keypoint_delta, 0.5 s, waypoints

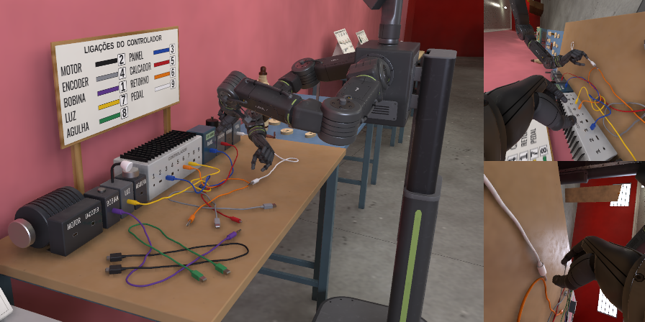R 70 599 1655, -39 70 -60, 83 -1 -56, 14, tips 13 20 105, 13 58 105, 5 37 62, -8 34 55, -18 33 50. L -50 410 1444, -51 82 26, -46 0 -89, 18, tips 12 -18 104, 13 -60 106, 6 -37 62, -8 -34 55, -18 -33 50. Base. Camera 652, 1 33 94, 100 -2 0

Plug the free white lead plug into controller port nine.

R496540493494502506501502499t500500500i500500500m500500500r500500500l499500499 L500500500503500504499500496t501499500i500500500m500500500r500500499l500500500 B500501500
